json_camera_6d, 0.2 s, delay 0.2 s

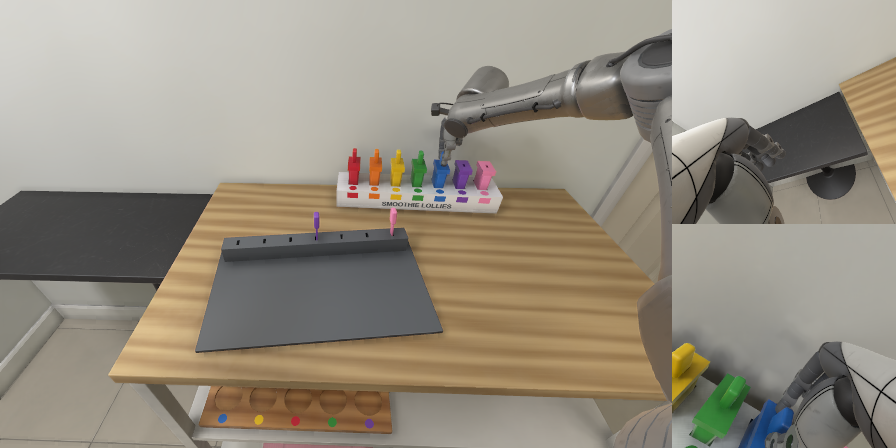R 290 -180 865, -3 77 63, 12 -63 77, 11, tips 15 30 134, 18 67 136, 7 48 68, -11 47 60. L -494 -10 360, 0 77 63, 31 60 -74, 104, tips 9 10 133, 25 -112 135, 7 -113 135, -11 -113 131. Base. Head -18 39. Camera 1349, 0 -77 -63
{"right": {"position": [0.290, -0.180, 0.865], "rotation": [-0.993, -0.097, 0.072, 0.117, -0.628, 0.769], "gripper": 0.011, "thumb": [0.015, 0.030, 0.134], "index": [0.018, 0.067, 0.136], "middle": [0.007, 0.048, 0.068], "ring": [-0.011, 0.047, 0.060]}, "left": {"position": [-0.494, -0.010, 0.360], "rotation": [0.950, -0.197, 0.243, 0.313, 0.601, -0.735], "gripper": 0.104, "thumb": [0.009, 0.010, 0.133], "index": [0.025, -0.112, 0.135], "middle": [0.007, -0.113, 0.135], "ring": [-0.011, -0.113, 0.131]}, "base": [0.000, 0.000, 0.000], "head": [-0.319, 0.683]}

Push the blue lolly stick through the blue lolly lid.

{"right": {"position": [0.289, -0.194, 0.854], "rotation": [-0.993, -0.098, 0.072, 0.118, -0.628, 0.769], "gripper": 0.029, "thumb": [0.013, 0.018, 0.134], "index": [0.017, 0.081, 0.136], "middle": [0.006, 0.048, 0.075], "ring": [-0.011, 0.044, 0.068]}, "left": {"position": [-0.494, -0.010, 0.360], "rotation": [0.950, -0.197, 0.243, 0.313, 0.602, -0.735], "gripper": 0.104, "thumb": [0.009, 0.010, 0.133], "index": [0.025, -0.112, 0.135], "middle": [0.007, -0.113, 0.135], "ring": [-0.011, -0.113, 0.131]}, "base": [0.000, 0.000, 0.000], "head": [-0.316, 0.684]}
